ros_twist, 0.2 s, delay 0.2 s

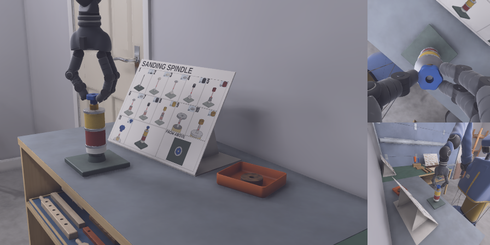R 614 151 208, 0 1 -100, 89 -47 -1, 30, tips 0 -26 176, 15 26 178, -15 26 178. Base. Camera 593 -1005 425, 22 94 -26, 97 -23 1

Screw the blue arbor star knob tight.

twist: {linear: {x: 0.002, y: 0.000, z: 0.000}, angular: {x: 0.01, y: 0.00, z: -1.98}}
gripper: {position: 0.015}
thumb: {thumb_x: 0.000, thumb_y: 0.000, thumb_z: 0.000}
index: {index_x: 0.000, index_y: 0.000, index_z: 0.000}
middle: {middle_x: 0.000, middle_y: 0.000, middle_z: 0.000}
cmd_vel: {linear: {x: 0.000, y: 0.000}, angular: {z: 0.00}}
